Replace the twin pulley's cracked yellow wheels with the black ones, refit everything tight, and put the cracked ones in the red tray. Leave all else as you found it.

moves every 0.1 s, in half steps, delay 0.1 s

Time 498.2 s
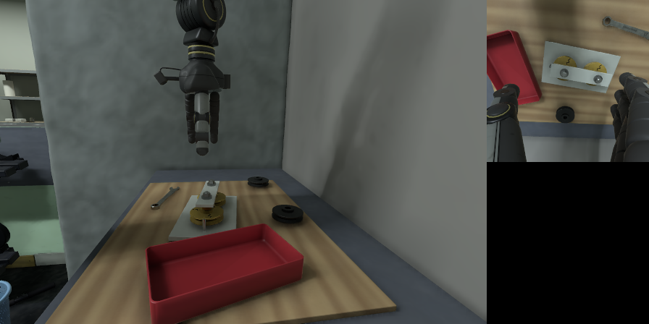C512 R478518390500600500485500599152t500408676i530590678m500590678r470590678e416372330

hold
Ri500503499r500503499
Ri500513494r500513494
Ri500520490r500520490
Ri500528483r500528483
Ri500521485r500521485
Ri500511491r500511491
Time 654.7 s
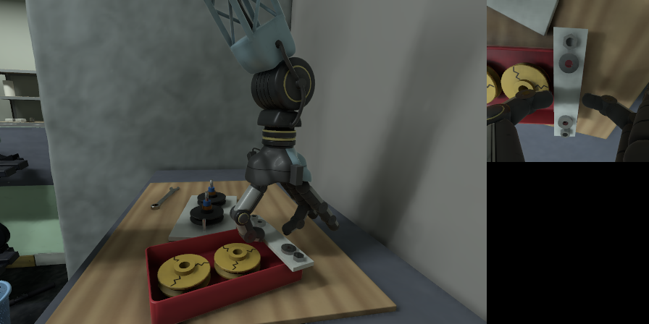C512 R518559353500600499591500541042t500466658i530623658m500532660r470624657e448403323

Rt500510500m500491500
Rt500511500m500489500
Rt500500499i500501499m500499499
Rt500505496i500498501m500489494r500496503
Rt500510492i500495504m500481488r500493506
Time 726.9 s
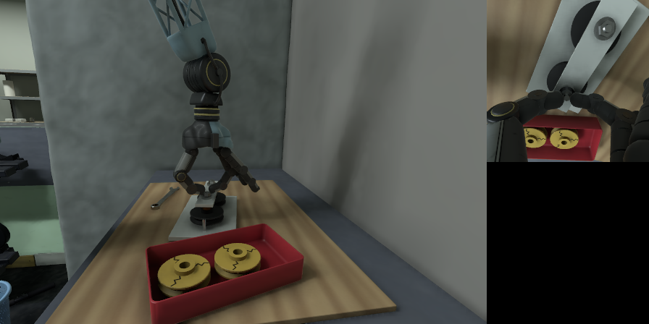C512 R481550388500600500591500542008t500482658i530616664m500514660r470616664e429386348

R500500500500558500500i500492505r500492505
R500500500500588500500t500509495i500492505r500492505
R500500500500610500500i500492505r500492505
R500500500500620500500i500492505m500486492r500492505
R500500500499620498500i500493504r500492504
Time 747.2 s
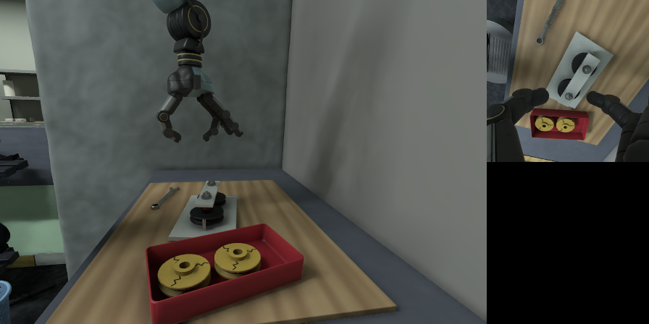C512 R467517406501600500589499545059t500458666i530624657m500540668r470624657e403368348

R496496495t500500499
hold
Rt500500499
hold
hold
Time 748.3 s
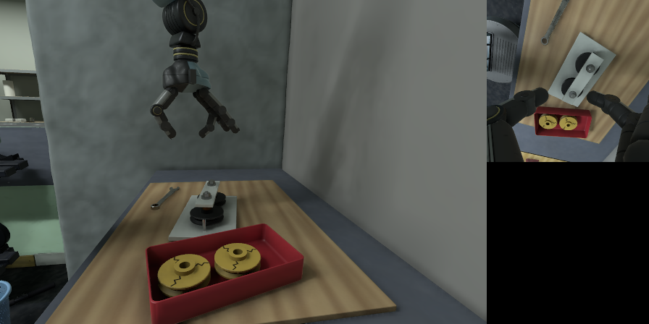C512 R466516405500600500589500545059t500458667i530624657m500540669r470624657e403367348

done
